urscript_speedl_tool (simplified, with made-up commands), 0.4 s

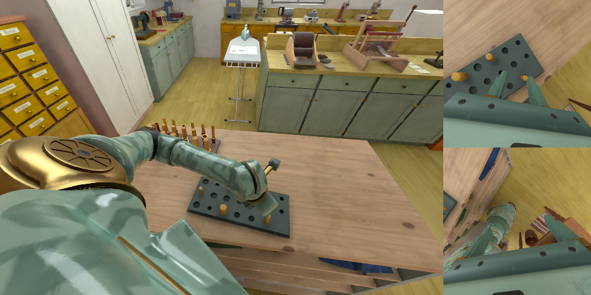R 444 244 -117, -1 100 0, 70 1 -71, 110. L 131 495 268, 38 89 23, 50 1 -86, 42. Base. Camera 612, 0 70 72, 100 0 0

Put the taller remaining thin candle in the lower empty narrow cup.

right: speedl(in_tool([0.000, 0.000, 0.000, 0.00, 0.00, 0.00]), a=5)
right: rq_move(0)
left: speedl(in_tool([-0.006, 0.059, 0.049, -0.01, 0.02, -0.01]), a=5)
left: rq_move(157)
set_base([0.000, 0.000, 0.000])
